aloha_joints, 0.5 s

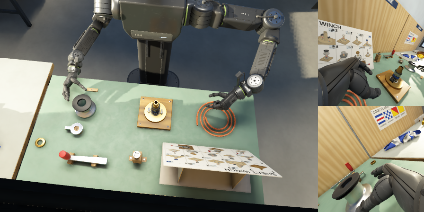R joints -40 15 30 123 81 -22 27, 371 -357 834, 73 62 -28, 65 -76 0, 81, tips 12 -10 103, 18 87 105, 3 89 105, -11 90 102, -23 84 88. L joints 101 96 -117 112 149 -44 -16, 397 292 950, -21 -80 -57, -97 26 -1, 25, tips 13 -13 105, 13 -65 106, 6 -37 62, -8 -34 55, -18 -33 50. Torso joints 672. Camera 840 64 1819, -41 0 -91, -9 100 4
[1.764, 1.681, -2.048, 1.959, 2.596, -0.763, -0.280, 0.31, 0.013, -0.013, 0.105, 0.013, -0.065, 0.106, 0.006, -0.037, 0.062, -0.008, -0.034, 0.055, -0.018, -0.033, 0.050, -0.704, 0.262, 0.525, 2.145, 1.418, -0.388, 0.465, 1.00, 0.012, -0.010, 0.103, 0.018, 0.087, 0.105, 0.003, 0.089, 0.105, -0.011, 0.090, 0.102, -0.023, 0.084, 0.088, 0.672]

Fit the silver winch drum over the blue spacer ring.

[1.764, 1.682, -2.047, 1.960, 2.595, -0.764, -0.278, 0.32, 0.013, -0.013, 0.105, 0.013, -0.066, 0.106, 0.006, -0.037, 0.061, -0.008, -0.033, 0.055, -0.018, -0.033, 0.050, -0.550, 0.180, 0.423, 2.148, 1.052, -0.436, 0.705, 1.00, 0.012, -0.010, 0.103, 0.017, 0.089, 0.104, 0.003, 0.089, 0.105, -0.011, 0.090, 0.102, -0.024, 0.088, 0.085, 0.672]
